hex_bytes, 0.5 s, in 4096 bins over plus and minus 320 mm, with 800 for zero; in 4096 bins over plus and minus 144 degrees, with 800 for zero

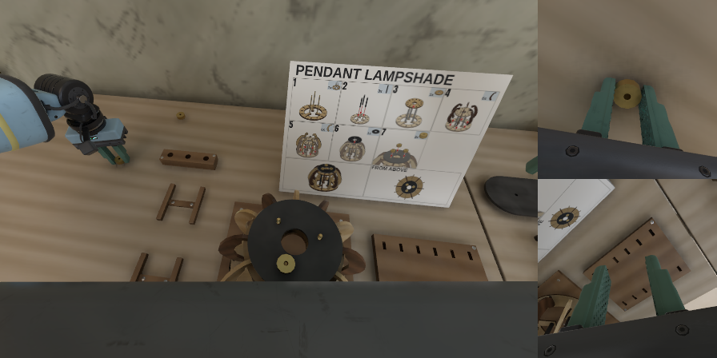R 417 283 196, -1 100 0, 83 1 -55, 36. L -414 517 403, 0 100 -1, -99 -1 -15, 25. Base. Head 0 57. Camera 531, 0 84 54, 100 0 0

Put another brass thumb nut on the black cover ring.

800800800800800800AD08237D97998018027FEFF6800800800800800
